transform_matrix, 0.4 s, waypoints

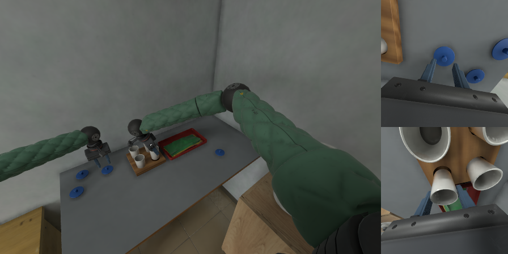R 847 -90 92, 7 -33 -94, 97 23 -1, 57. L 878 200 64, 0 0 -100, -23 97 0, 41. Base. Camera 151 -32 743, 75 -31 -58, -38 -92 1
right matrix: -0.215 0.974 0.071 0.847 0.916 0.227 -0.332 -0.090 -0.339 -0.006 -0.941 0.092; gripper: 0.057
left matrix: -0.974 -0.229 -0.003 0.878 -0.229 0.974 -0.003 0.200 0.003 -0.002 -1.000 0.064; gripper: 0.041
base: 0.000 0.000 0.000

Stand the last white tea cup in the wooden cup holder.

right matrix: -0.210 0.974 0.085 0.847 0.915 0.226 -0.335 -0.090 -0.345 0.007 -0.939 0.086; gripper: 0.054
left matrix: -0.973 -0.230 -0.001 0.878 -0.230 0.973 0.003 0.199 0.000 0.003 -1.000 0.064
